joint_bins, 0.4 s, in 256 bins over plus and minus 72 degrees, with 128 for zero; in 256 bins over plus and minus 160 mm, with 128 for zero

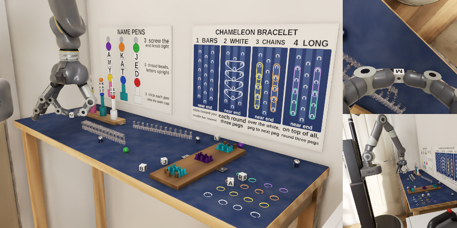R joints 8 25 24 132 -24 31 -101, 430 110 74, -2 4 -100, -54 84 5, 10, tips 0 -19 158, 30 104 171, 0 14 160, -30 110 168. Torso joints 761. Base. Camera -156 -706 336, 78 57 -26, 59 -81 0

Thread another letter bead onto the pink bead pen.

128 131 139 99 119 164 94 0 128 128 128 128 127 129 128 128 128 128 128 128 128 128 128 128
